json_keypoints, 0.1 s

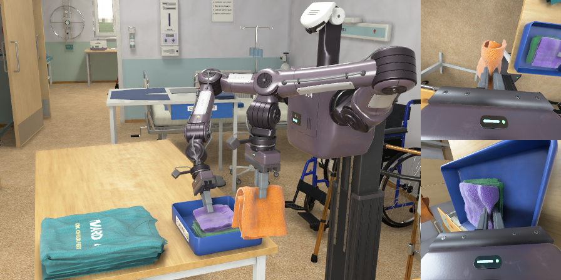R 449 -42 893, 1 64 -77, 0 -77 -64, 10. L 427 280 1077, 0 0 -100, 0 -100 0, 9. Base. Camera 946 1279 1530, -34 -90 -27, -94 35 0
{"right": {"points": [448.0, -118.6, 985.7, 448.9, -30.2, 903.1, 448.8, -53.6, 883.7]}, "left": {"points": [426.8, 279.5, 1197.0, 427.2, 265.0, 1077.0, 427.1, 294.3, 1077.0]}, "base": [0.0, 0.0, 0.000]}

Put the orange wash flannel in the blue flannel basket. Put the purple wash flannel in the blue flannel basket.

{"right": {"points": [447.9, -119.1, 985.3, 448.9, -20.3, 911.6, 448.7, -63.5, 875.3]}, "left": {"points": [426.7, 279.4, 1197.2, 427.1, 267.1, 1077.2, 427.1, 292.0, 1077.2]}, "base": [0.0, -0.2, 0.000]}
